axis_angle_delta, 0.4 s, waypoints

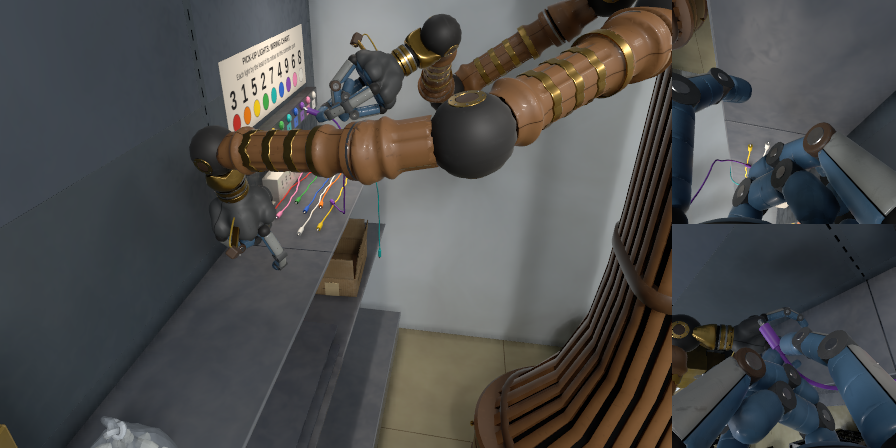R 684 219 1345, 79 38 -48, -47 -12 -87, 0, tips 0 27 137, 10 -2 178, 0 -23 93, -11 -2 178. L 796 376 1104, 1 -40 -92, 53 78 -34, 0, tips 0 -28 137, 54 0 179, 0 21 89, -55 0 179. Base. Camera 398 1190 1641, 24 -84 -48, -97 -24 -5

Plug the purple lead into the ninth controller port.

right position: -2.5 -0.1 9.3; rotation: 0.52 -0.85 -0.11 7.6; thumb: 0.0 0.7 -1.5; index: -1.4 0.1 -0.8; middle: 0.0 0.1 1.1; ring: 1.5 -0.1 -0.9
left position: 0.0 0.0 0.0; rotation: 0.38 0.32 -0.87 0.1; thumb: 0.0 -0.4 -0.9; index: 0.0 0.0 0.0; middle: 0.0 0.0 0.5; ring: 0.0 0.0 0.0
base: 0.0 0.0 0.1
